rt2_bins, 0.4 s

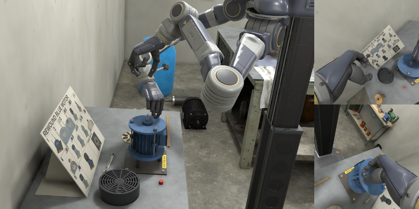R 396 -60 208, 0 0 -100, -50 87 0, 0, tips 9 40 125, 22 55 126, 7 45 69, -10 43 62, -22 41 56. L 443 165 472, 2 1 -100, -98 17 -2, 26, tips 15 -27 124, 24 -67 125, 7 -67 125, -10 -40 66, -21 -39 59. Base. Camera 406 1308 898, -1 -90 -43, -100 -2 5

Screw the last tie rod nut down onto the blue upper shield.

0 128 128 128 128 128 128 254 130 129 127 125 128 127 128 128 128 128 128 128 128 128 128 128 128 128 128 128 128 185 128 128 128 128 128 128 128 128 128 128 128 128 128 128 128 128 128 128
